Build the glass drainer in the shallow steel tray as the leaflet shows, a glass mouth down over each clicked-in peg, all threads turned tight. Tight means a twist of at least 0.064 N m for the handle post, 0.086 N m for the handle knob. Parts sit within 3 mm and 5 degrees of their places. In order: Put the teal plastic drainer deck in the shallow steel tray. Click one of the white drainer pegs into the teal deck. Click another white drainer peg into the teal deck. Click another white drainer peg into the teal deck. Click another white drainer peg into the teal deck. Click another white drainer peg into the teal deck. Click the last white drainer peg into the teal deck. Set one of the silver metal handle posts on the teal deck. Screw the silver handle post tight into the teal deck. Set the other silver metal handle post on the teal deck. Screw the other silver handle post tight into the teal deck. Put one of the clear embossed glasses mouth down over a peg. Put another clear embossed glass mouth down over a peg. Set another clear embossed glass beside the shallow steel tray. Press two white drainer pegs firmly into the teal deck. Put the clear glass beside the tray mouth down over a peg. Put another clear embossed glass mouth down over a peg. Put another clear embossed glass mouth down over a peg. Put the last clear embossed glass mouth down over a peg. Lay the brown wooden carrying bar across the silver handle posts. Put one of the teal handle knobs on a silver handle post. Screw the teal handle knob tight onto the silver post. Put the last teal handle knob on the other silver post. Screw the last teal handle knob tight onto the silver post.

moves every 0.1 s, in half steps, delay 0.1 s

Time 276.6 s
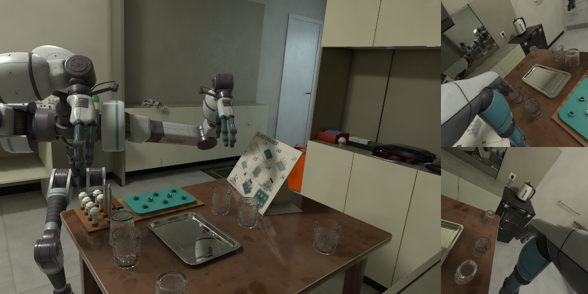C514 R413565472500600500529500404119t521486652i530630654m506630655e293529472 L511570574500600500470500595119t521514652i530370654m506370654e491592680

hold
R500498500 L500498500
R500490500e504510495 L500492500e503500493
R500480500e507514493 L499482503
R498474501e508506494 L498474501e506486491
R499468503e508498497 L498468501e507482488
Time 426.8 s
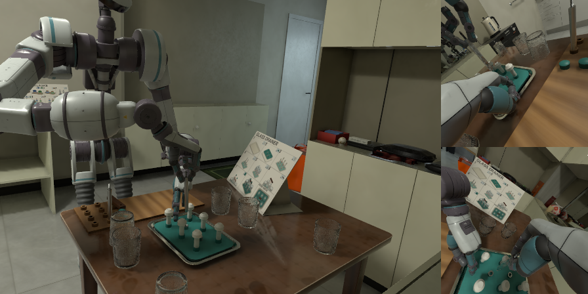C514 R481592502506600501595494530000t522544653i525572654m509555579e343540469 L473633536499600495487505599000t545405617i540364649m508450580e445603673

R502522499
Li501506503
hold
R499502498
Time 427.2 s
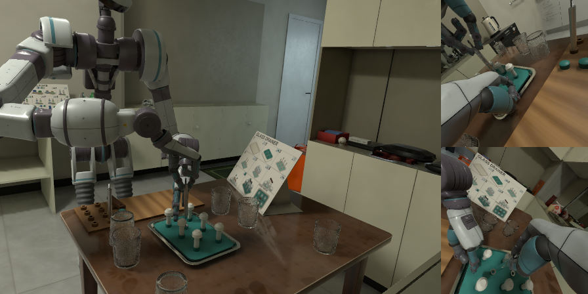C514 R481595503507600501595493530000t522544653i525572654m509555579e343542470 L473633536499600495487505599000t545405617i540364650m508450580e446603673

Li500505502
Li500506502
R502502495
Li500506501
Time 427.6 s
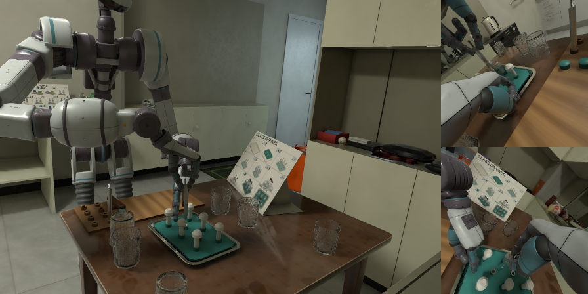C514 R481595502507600501595493530000t522544653i525572654m509555579e343542470 L473633536499600495487505599000t545405617i540364650m508450580e445603673

Li500504501
R501502497500502500500 Li500505501
hold
Li500506502
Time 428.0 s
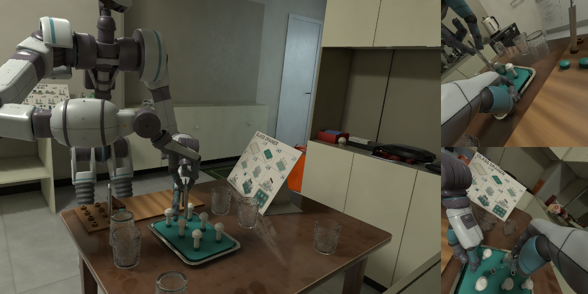C514 R481596502507600501595493530000t522544653i525572654m509555579e342542470 L473633536499600495487505599000t545405617i540363649m508450580e445603673

R502502499
R503506501499500503500 Li500507503
R504512501
R504512501501500502500
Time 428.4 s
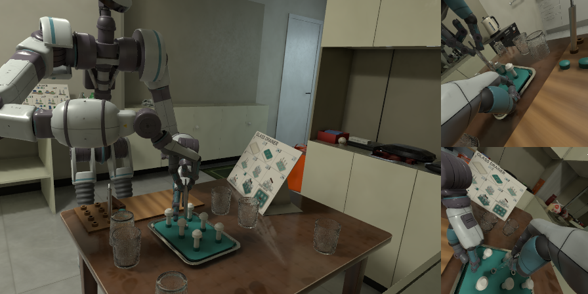C514 R481597502506600500595495530000t522544653i525572654m509555579e343542470 L473633536499600495487505599000t545405617i540363649m508450580e446603673

R503512503501500504500
R503512503
R505512502499500504500
R504512501
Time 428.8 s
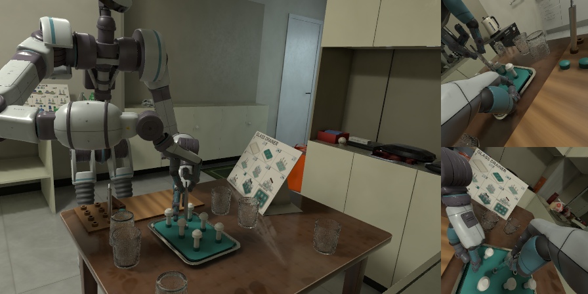C514 R482599503503600500595497530000t522544653i525572654m509555579e345543471 L473633536499600495487505599000t545405617i540364649m508450580e446603673

R504510501499500503500
R503512501 Li500507503
R503510501501500502500
R502510499
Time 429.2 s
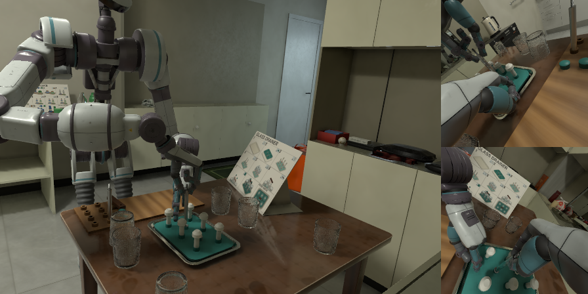C514 R482601504502600500595498530000t522544653i525572654m509555579e347544471 L473633536499600495487505599000t545405617i540364650m508450580e446603673

R503510497
R501510497
R502508499
R502508499
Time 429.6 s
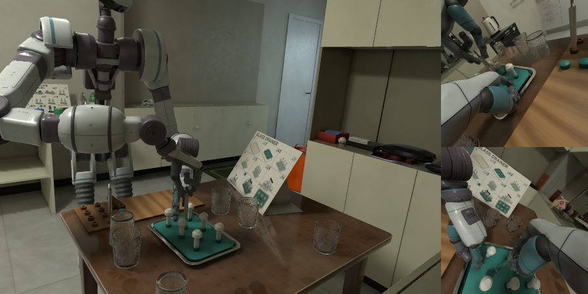C514 R482603504501600500595499530000t522544653i525572654m509555579e347544472 L473633536499600495487505599000t545405617i540364650m508450580e446603673

R501508497
R501508497
R501508497
R502508499 Li499507502
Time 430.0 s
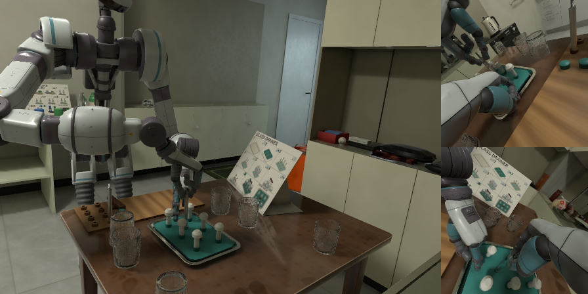C514 R482604504502600500595499530000t522544653i524572654m509555579e347545472 L473633536499600495487505599000t545405617i540364650m508450580e446603673

R500508500
R499512498
R501500497 L501522502
Li500507502
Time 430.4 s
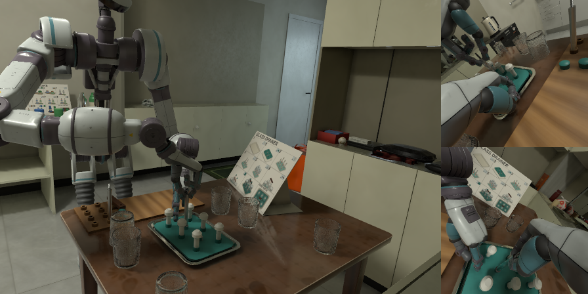C514 R482604504502600500595498530000t522544653i524572654m509555579e347545472 L473633536499600495487505599000t545405617i540364649m508450580e446603673

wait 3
Li500508503
R500502500t501506498i501495498m500500501
Rt500497500i501503500m500500503
Rt499495500i501505500m500500504 Li499508503
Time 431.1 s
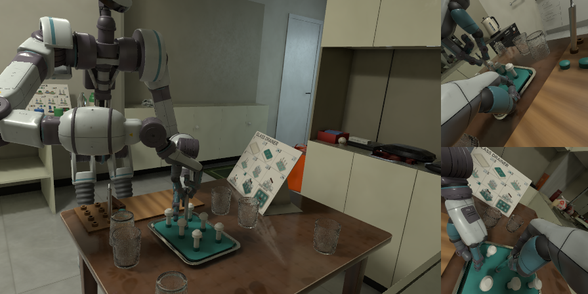C514 R482605504502600500595499530000t522543653i525573654m509555581e347545472 L473633536499600494487505599000t545405617i540364649m508450580e446603673

Rt495497500i505503500
Rt490501500i509499500m500500503
Rt488506500i511494500
Rt491508500i508493500m500500502
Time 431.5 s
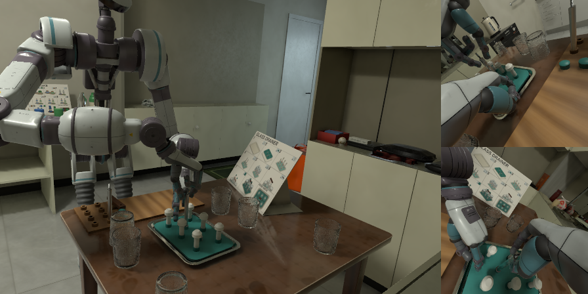C514 R482604504501600500595499530002t512542653i534574654m509555585e347545472 L473633536499600494487505599000t545405617i540363649m508450580e446603673

Rt498508500i502493500m500500502
Rt505509499i497492498 Li499509504
Rt508509499i494490498
Rt509506499i496494498m500500501
